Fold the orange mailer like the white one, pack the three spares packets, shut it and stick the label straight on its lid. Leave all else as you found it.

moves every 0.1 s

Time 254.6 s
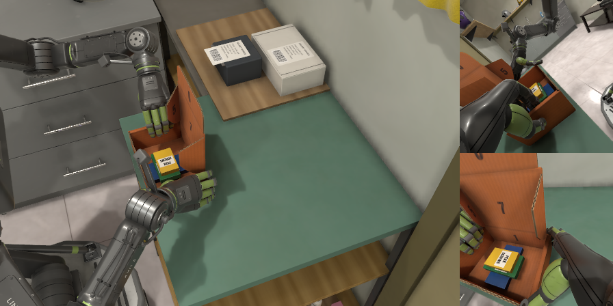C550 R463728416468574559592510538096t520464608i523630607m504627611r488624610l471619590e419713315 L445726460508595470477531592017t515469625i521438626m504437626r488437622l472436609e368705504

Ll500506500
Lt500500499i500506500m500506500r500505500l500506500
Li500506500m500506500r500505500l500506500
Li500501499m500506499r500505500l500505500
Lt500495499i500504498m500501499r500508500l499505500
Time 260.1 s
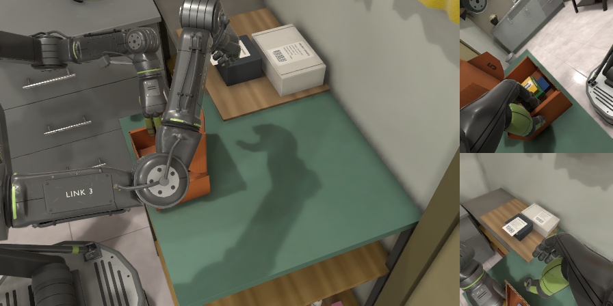C550 R481667461460589522573517566042t515519624i521575625m504576625r488576622l472578609e464662371 L445726459502600492476508597004t516465624i523446626m504447625r488450621l473450609e373701505

L498501501501500500500
hold
hold
hold
R498498499
R498497498
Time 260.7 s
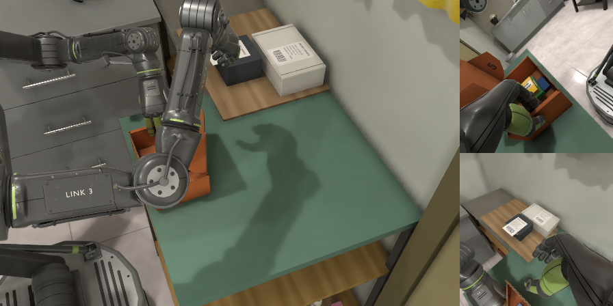C550 R481667460460589522573516566042t515519624i521575625m504576625r488576622l472578609e464662371 L445726459503600492476508597004t516465624i523446626m504447625r488450621l473450609e373701505

Lt499468485i497519492m501504499l500501500
hold
hold
Li503520490m500505498l501500500
L500501501
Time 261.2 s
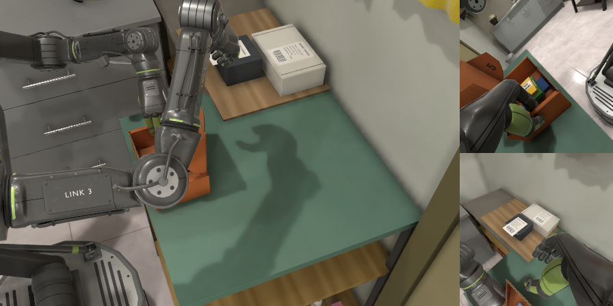C550 R481667460460589522573516566042t515519624i521575625m504576625r488576622l472578609e464662371 L445726459503600492476508597004t515465624i519446626m504447625r487450621l472450609e373701505

R497507500500499500500
R494521501500498500500 Li500519491
R489527498
R484522494
R479512490
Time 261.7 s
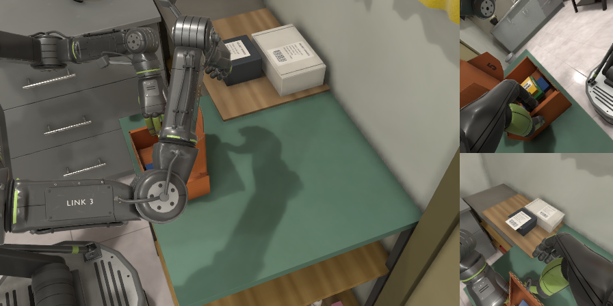C550 R475677459460589521572516567042t515519624i521575625m504576625r488576622l472578609e463670368 L445726459503600493476508597004t515465624i518446625m504447625r487450621l473450609e373701505

R475504488
R473501488t499499500
R474502489500499500500
R475505489
R476509489501500499500t500495501
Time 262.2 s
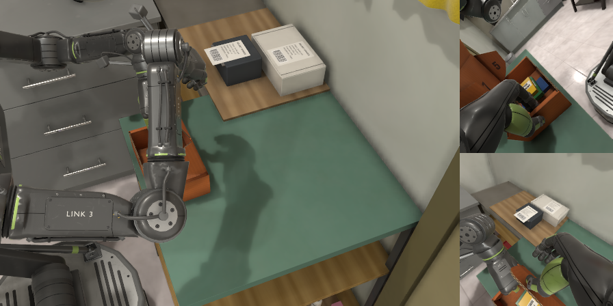C550 R462679453461589522572515567036t515524623i521575625m504576625r488576622l472578609e462676363 L445726459503600493477507597003t515465624i518446625m504447625r487450621l473450609e373701505

R480515491502500496500
R485520494503499492500t500490502
R496518499504499490500t500490501
R510511505504500491500t500490501
R514505507502500494500t499492501 Li501520491m500504499
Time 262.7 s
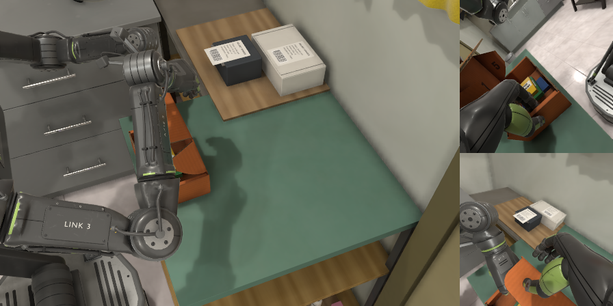C550 R461686453473592527573501568046t517515625i521575625m504576625r488576622l472578609e460682357 L445726459503600493476507597003t515465624i518446625m504447625r487450621l473450609e373701505

R509503504
Rt497499500 Li500519491
Rt496501500 Lt499468485i498518492l499501499
Rt496502499
Rt495503499
